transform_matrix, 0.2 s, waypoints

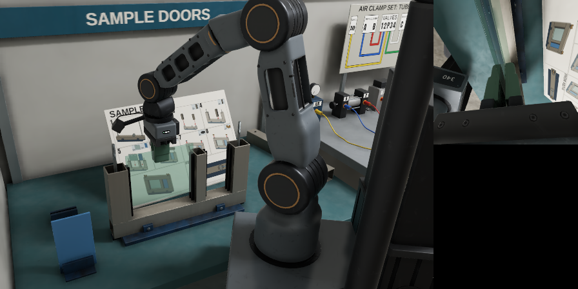R 381 -169 976, 0 0 -100, 56 -83 0, 5. Base. Camera 151 709 1453, 9 -89 -44, -99 -11 3
matrix: 0.830 0.558 -0.001 0.381 0.558 -0.830 0.002 -0.169 0.000 -0.003 -1.000 0.976; gripper: 0.005
base: 0.000 0.000 0.000

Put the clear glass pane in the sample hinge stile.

matrix: 0.830 0.558 -0.002 0.381 0.558 -0.830 0.002 -0.168 0.000 -0.002 -1.000 0.960; gripper: 0.000
